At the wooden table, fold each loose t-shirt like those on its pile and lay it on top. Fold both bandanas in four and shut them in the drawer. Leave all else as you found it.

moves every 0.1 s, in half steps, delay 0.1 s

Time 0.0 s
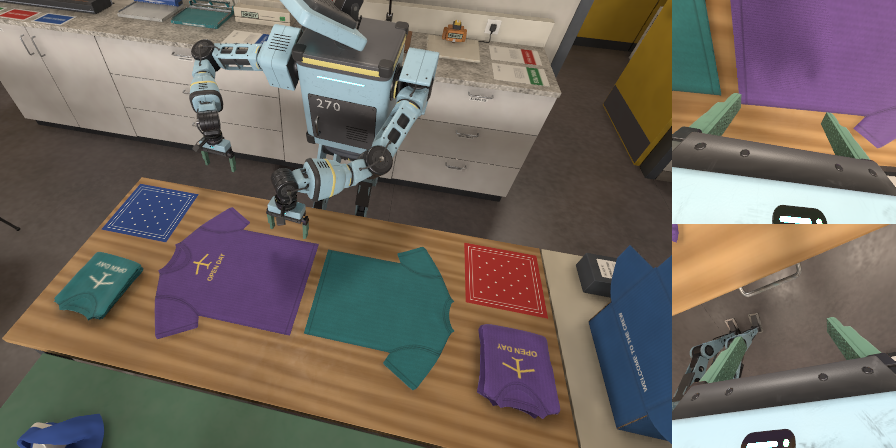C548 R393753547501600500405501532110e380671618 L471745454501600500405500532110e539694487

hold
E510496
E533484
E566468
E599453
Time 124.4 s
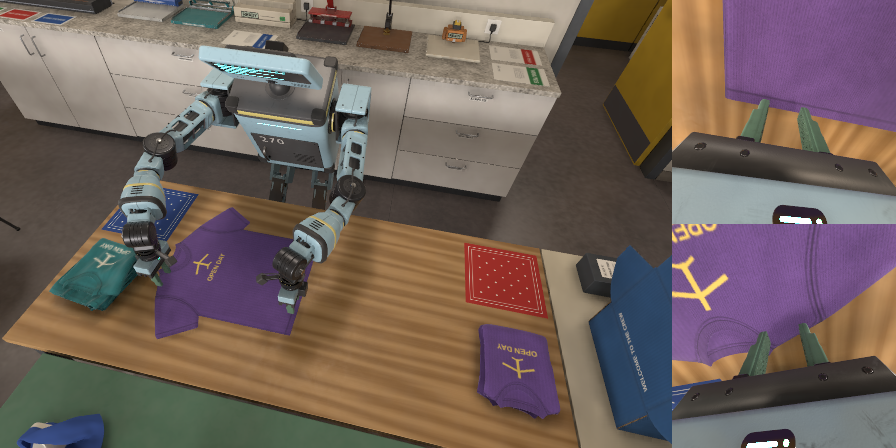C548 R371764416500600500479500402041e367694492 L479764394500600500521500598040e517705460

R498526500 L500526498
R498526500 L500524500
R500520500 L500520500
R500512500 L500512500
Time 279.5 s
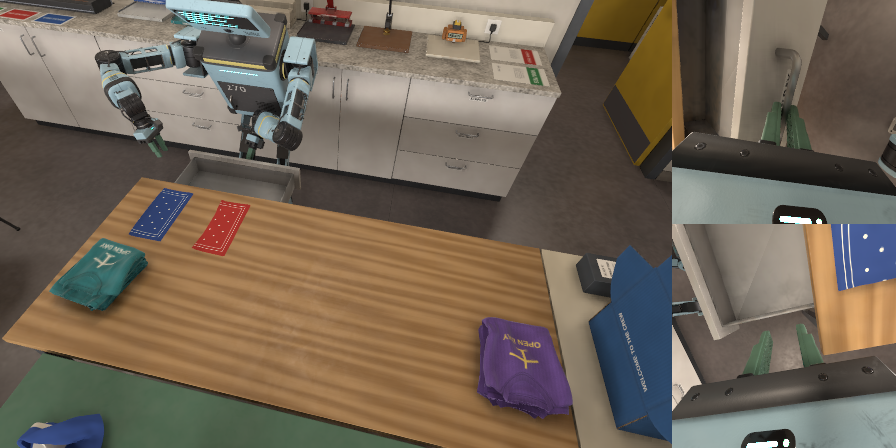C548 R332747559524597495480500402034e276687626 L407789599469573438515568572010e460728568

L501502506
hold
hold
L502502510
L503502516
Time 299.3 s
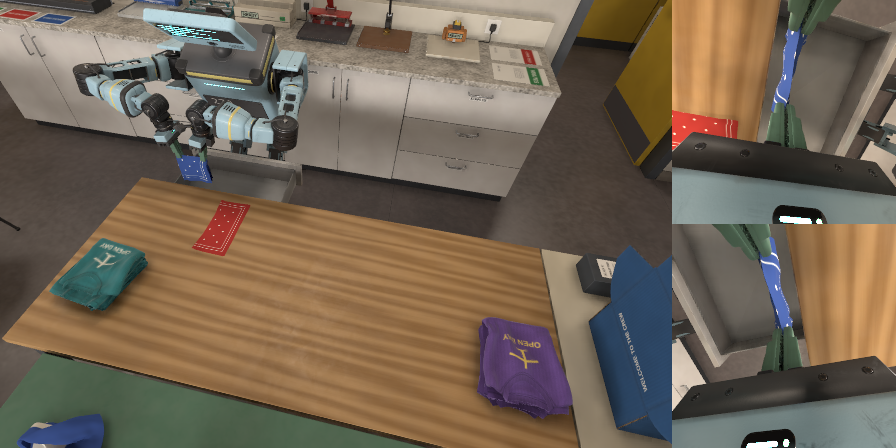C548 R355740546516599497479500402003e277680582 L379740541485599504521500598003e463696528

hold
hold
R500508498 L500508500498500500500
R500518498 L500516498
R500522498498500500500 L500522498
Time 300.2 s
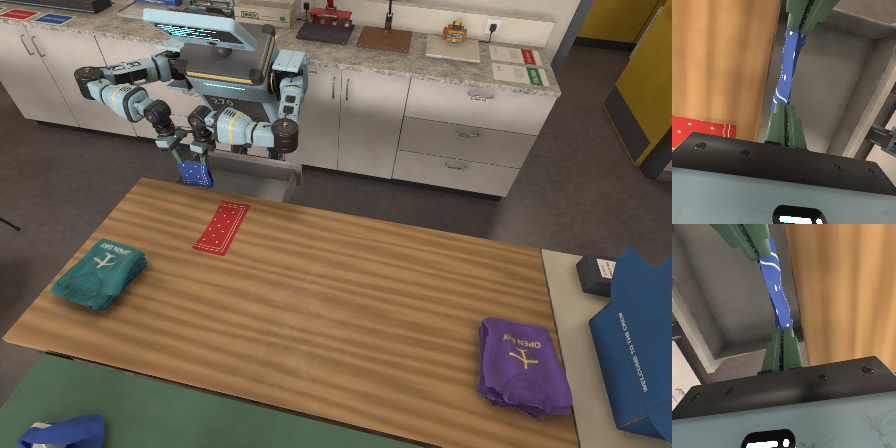C548 R355748546516599495479499402003e277684582 L379748541484599502521502598003e463700528

R500532498497500503500 L500530498498500500500
R499534496496500501500 L499534496496500501500
R497534497496500501500 L499534496494500501500
R499534496492500502500e502510498 L499534496492500502500
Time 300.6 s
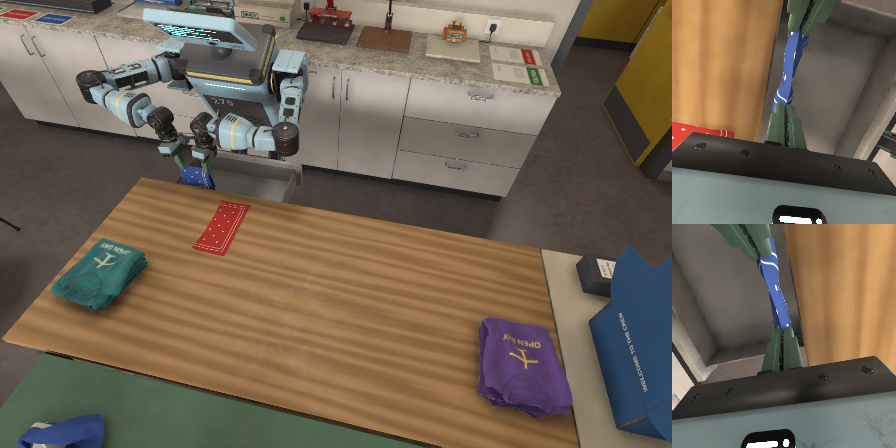C548 R355755545514599493479496402003e278688581 L378755540483599499521505598003e464704529

R499536496488500502500 L499538496490500502500
R499538494486500503500 L501538494486500503500
R498540492486500503500 L498538492486500503500
R498542492484500503500 L498542492486500503500e499512504
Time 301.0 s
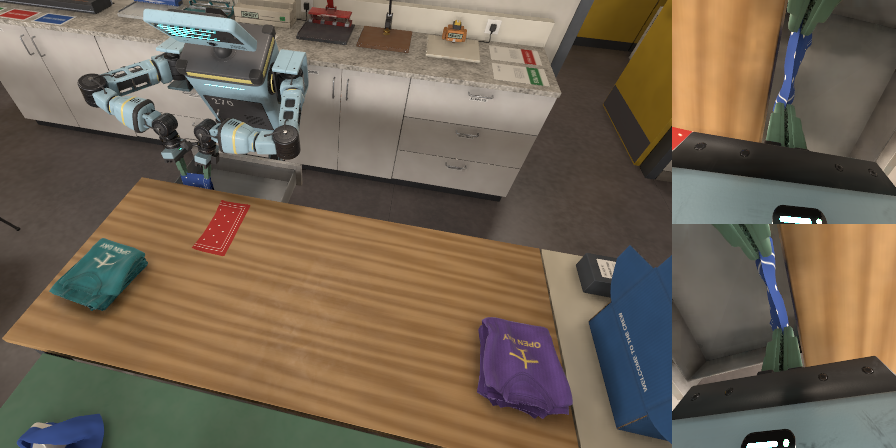C548 R354764544513598483480486403003e278692581 L378763539482598490521514597003e464708529

R497542495484500503500 L499542494484500503500
R498540498486500503500 L500540498486500503500
R501540504488500502500 L501542504488500502500
R503534514492500502500 L503534514492498502500
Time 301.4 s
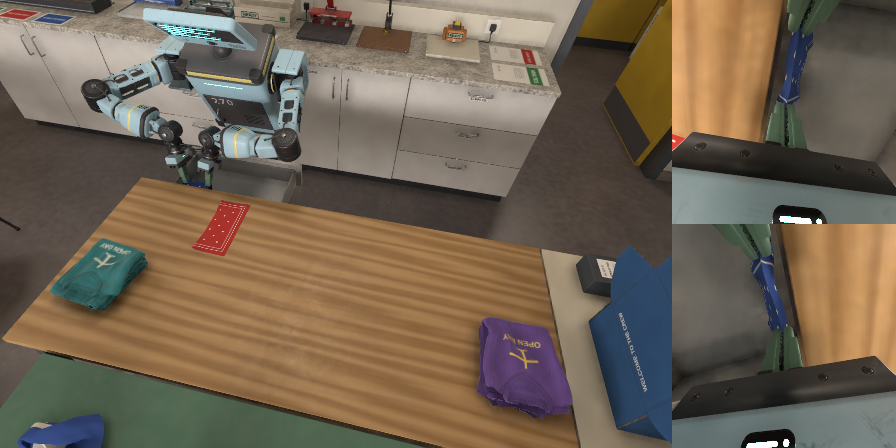C548 R354773544511596473480476405003e278698581 L378773538480596480520524595003e464712531

R505528525494500501500 L505526525496498501500
R507520535 L507520535496500501500
R509516541498500500500 L509516541
R506516540e500514502 L509514541498500500500
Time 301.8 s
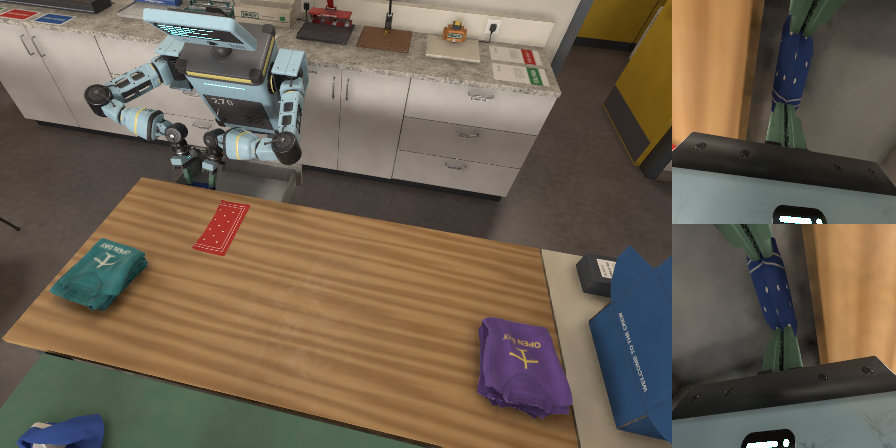C548 R356778551510595471480473406003e278703582 L380778546479595477520527594003e463716532

R506518538e500514502 L508518537
R507522533e504520501 L507524535
R507526531 L509526531
R507528531 L508528529502500498500
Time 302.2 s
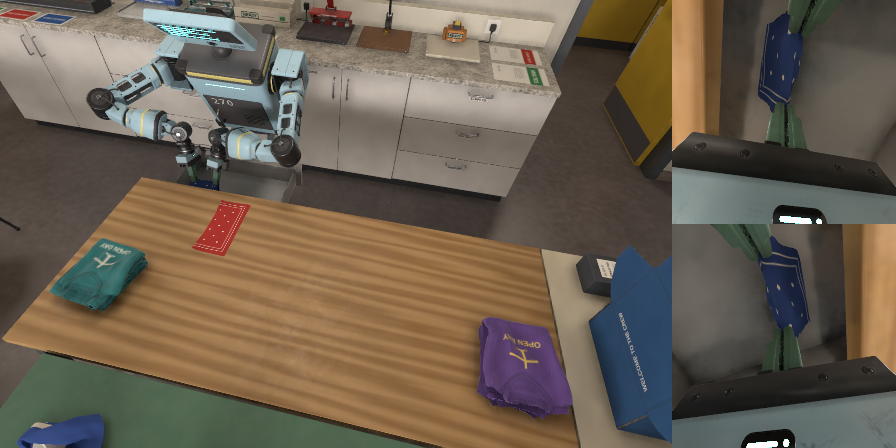C548 R357782558510595471480473406003e279707582 L381783553479595477520527594003e462721533

R507528531502500500500 L506528529e493514506
R506528529 L506526529502500500500
R506526527 L506526529
R505524525 L506526527
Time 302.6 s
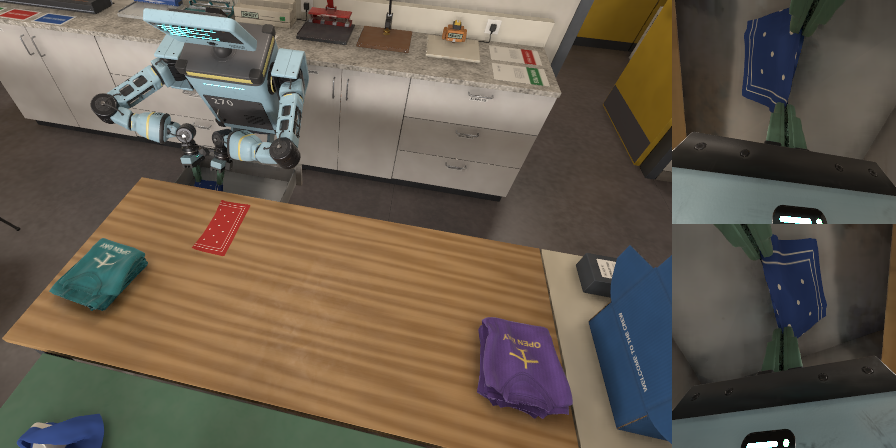C548 R359788565510595471480474406003e280713583 L383789560480595478520526594003e461725535

R505524525502500500500 L505524525502500500500
R505524525 L505522523
R505522522 L505520522
R505520522 L505520522
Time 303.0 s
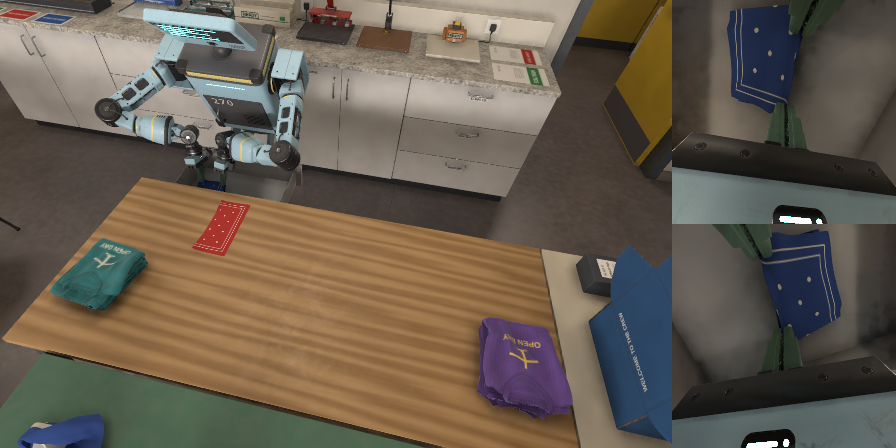C548 R360794570511595472480475405003e281718585 L384793565480596479520525595003e460729537

R505520522 L505520522
R504518520 L504518520502500500500
R501516516502500500500e508510500 L504516518
R501514516 L503514516
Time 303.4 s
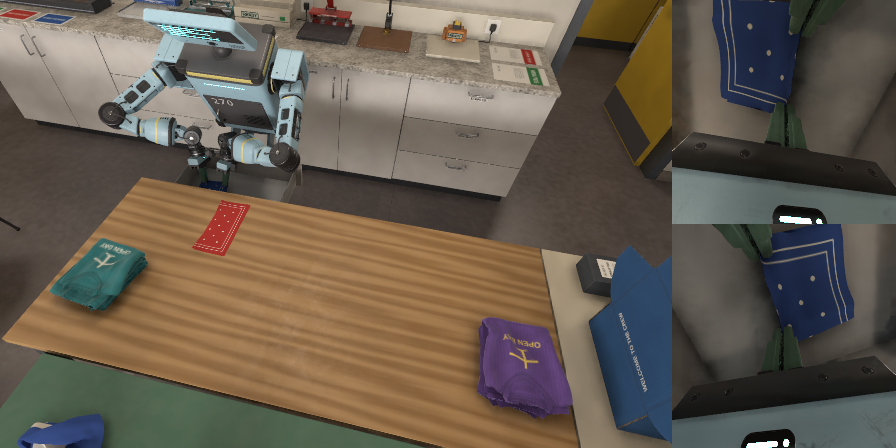C548 R361798575511596473480475405003e282721586 L385798570480596480520524595003e460733539

R503512514 L503512514
R502508508 L502508508
hold
R500500500
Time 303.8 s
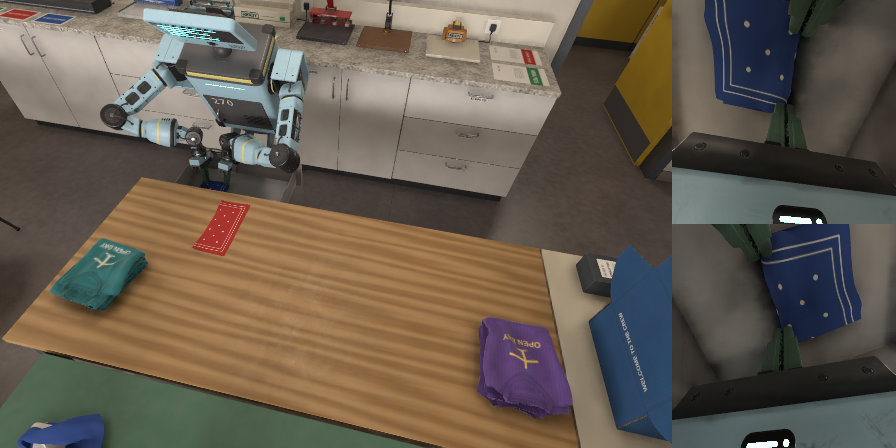C548 R361799577511596473480476405003e282723586 L385799572480596480520524595003e459734540

hold
hold
hold
L502500502
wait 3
R500500500500500502514 L500500500502500500514
R500500502502500500500 L500500502
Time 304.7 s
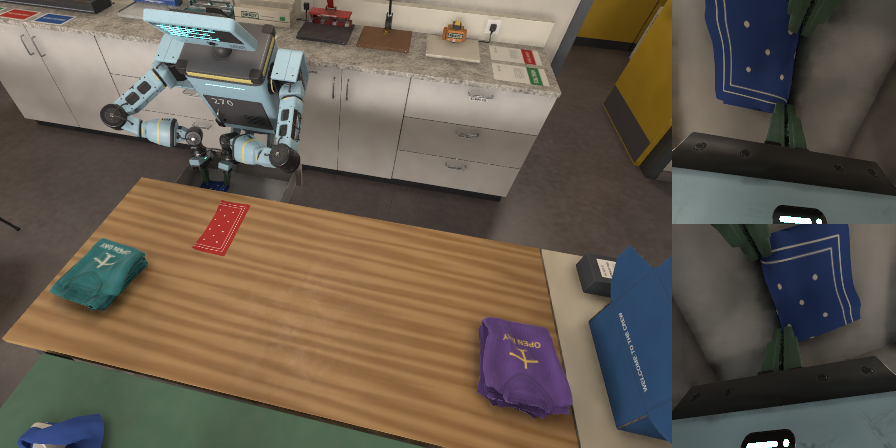C548 R361799577511596473480476405003e282723586 L385799572480596480520524595003e460734540

L502500502502500500500
R501500504504500499500 L501500504502500500500
R502500508508500498500 L501500506506500499500
R502500510510500498500 L502500512512500498500
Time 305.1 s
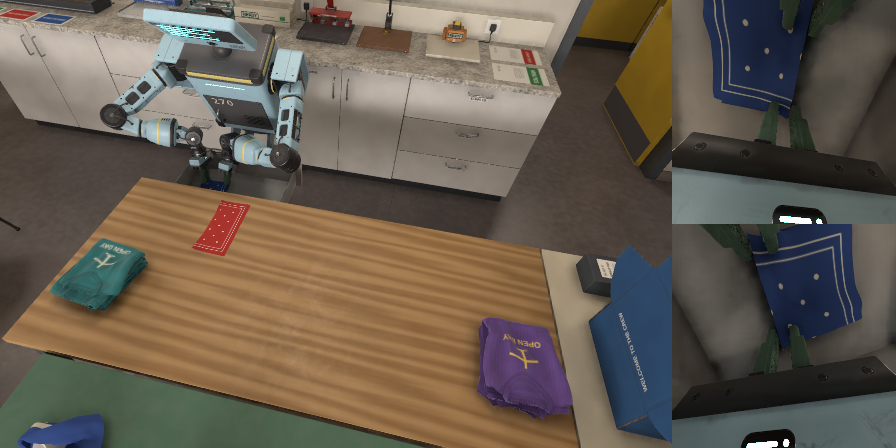C548 R361799577511596476480478404017e282722586 L386799572480596482520522595017e460734540

R503500514514500497500 L503500514514500497500
R504500518516500497500 L504500518516500497500e503494497
R504498518518500496500 L504498518518500496500
R503494516520500496500 L503492516518500496500
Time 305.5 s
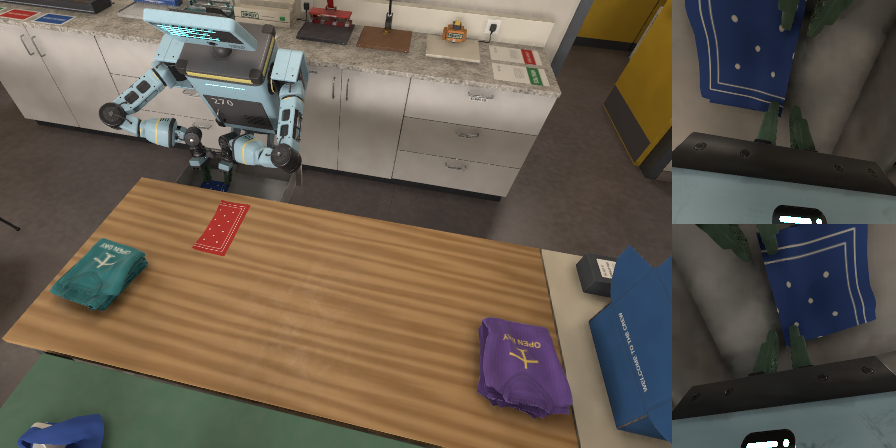C548 R362799581514598486480489403017e282721585 L386799576483598493521511597017e461734540

R502478510514500497500 L502478510514500497500
R500462502508500498500 L500464502510500498500
R497454497506500499500e492466491 L499456496
R499454494e496464489 L499454494502500500500
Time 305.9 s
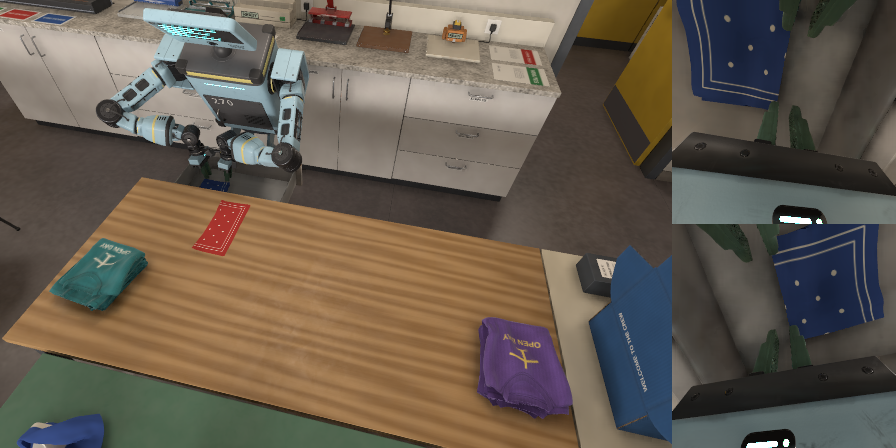C548 R362793582515599495479498402017e280715584 L387793577484599502520501598017e462731538

R501460494 L501458494502500500500
R499468494 L499466494
R499482496 L499482496
R500494498
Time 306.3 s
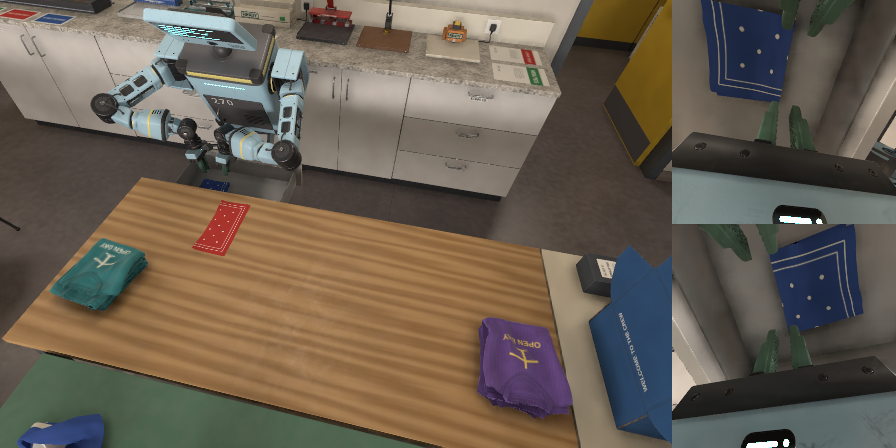C548 R362785581516599496479499402017e279710583 L386785576484599503520500598017e462727536

hold
hold
hold
R504488489502500500518 L504488489500500500518
R508474478 L508474478
